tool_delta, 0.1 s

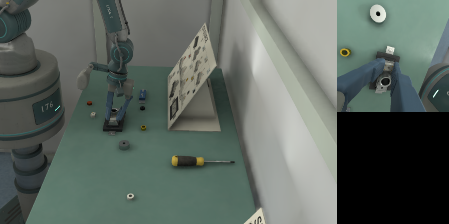R -186 728 1127, -20 98 -8, -98 -20 4, 21. Camera 1601, 1 53 85, 100 -3 0

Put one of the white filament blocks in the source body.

R499500501500501500491
